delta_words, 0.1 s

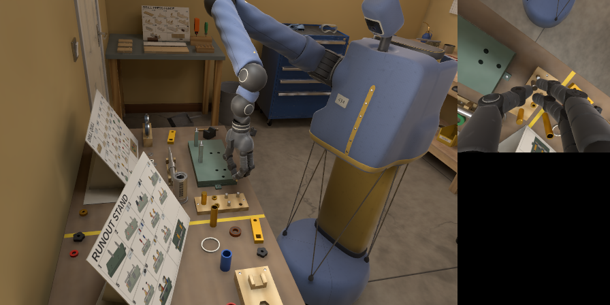R 89 723 1008, 2 100 -3, 69 -4 -73, 1, tips 0 -13 176, 15 13 179, -15 8 177. Base. Camera 845, 4 53 84, 100 -8 0

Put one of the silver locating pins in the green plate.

R left 16 up 4 away 50 tipaway 0 close 1t500504498i500494498m500500500 B500500500
